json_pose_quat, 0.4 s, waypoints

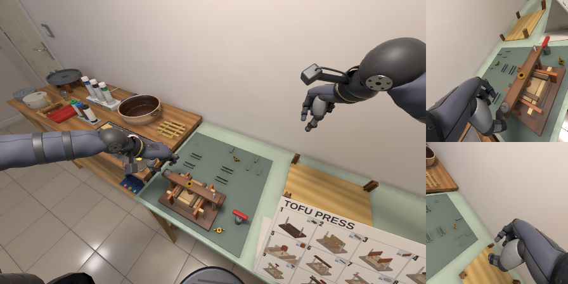R 513 -220 1223, 0 0 -100, 100 0 0, 17, tips 15 24 124, 15 69 125, 6 43 74, -10 40 66, -22 39 60. L 465 224 998, 0 0 -100, -61 79 0, 18, tips 17 -24 107, 17 -70 108, 6 -44 70, -10 -41 61, -22 -41 55. Base. Camera 129 8 1515, 69 7 -72, 10 -99 0
{"right": {"position": [0.513, -0.220, 1.223], "rotation": [0.000, -0.708, -0.707, 0.000], "gripper": 0.017, "thumb": [0.015, 0.024, 0.124], "index": [0.015, 0.069, 0.125], "middle": [0.006, 0.043, 0.074], "ring": [-0.010, 0.040, 0.066], "little": [-0.022, 0.039, 0.060]}, "left": {"position": [0.465, 0.224, 0.998], "rotation": [0.000, -0.321, 0.947, -0.002], "gripper": 0.018, "thumb": [0.017, -0.024, 0.107], "index": [0.017, -0.070, 0.108], "middle": [0.006, -0.044, 0.070], "ring": [-0.010, -0.041, 0.061], "little": [-0.022, -0.041, 0.055]}, "base": [0.000, 0.000, 0.000]}

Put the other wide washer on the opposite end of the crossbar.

{"right": {"position": [0.514, -0.220, 1.222], "gripper": 0.016, "thumb": [0.015, 0.025, 0.124], "index": [0.015, 0.069, 0.126], "middle": [0.007, 0.043, 0.074], "little": [-0.021, 0.039, 0.060]}, "left": {"position": [0.465, 0.224, 1.004], "rotation": [-0.001, -0.321, 0.947, -0.002], "middle": [0.006, -0.044, 0.073], "ring": [-0.010, -0.041, 0.064], "little": [-0.021, -0.039, 0.060]}}
